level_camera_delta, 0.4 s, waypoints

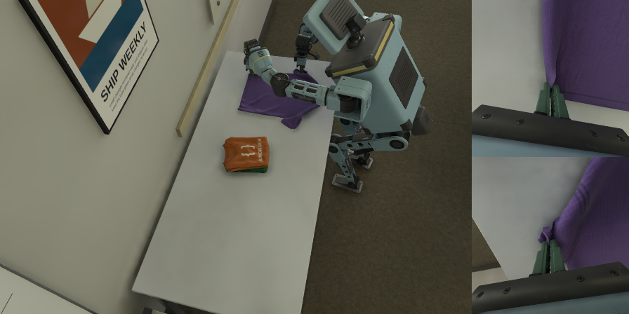R 215 1622 1644, -1 100 0, -25 0 -97, 4. L -71 1623 1649, -6 100 3, -27 1 -96, 5. Base. Camera 1638, -9 83 55, 99 10 0

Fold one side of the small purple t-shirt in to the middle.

R499499498500500500502 L499504498499500500501 B500500500
